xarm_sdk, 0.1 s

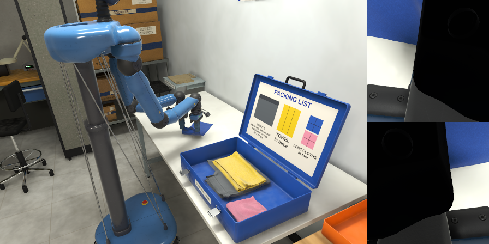R 492 -4 68, 2 2 -100, 76 65 3, 2. L 418 84 68, 2 2 -100, -76 -64 -3, 6. Base. Camera -114 -1378 850, 31 85 -43, 92 -38 -7
right.set_servo_cartesian([492.3, -3.9, 68.0, 178.2, 0.0, 130.3])
right.set_gripper_position(21)
left.set_servo_cartesian([418.4, 84.4, 67.6, -178.5, 0.0, -49.9])
left.set_gripper_position(57)
base.move(0.0, 0.0, 0.0)

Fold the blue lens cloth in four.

right.set_servo_cartesian([496.6, 0.0, 78.7, 178.3, 0.0, 130.3])
right.set_gripper_position(26)
left.set_servo_cartesian([423.6, 88.4, 79.2, -178.5, 0.1, -49.8])
left.set_gripper_position(30)
base.move(0.0, -0.1, 0.0)
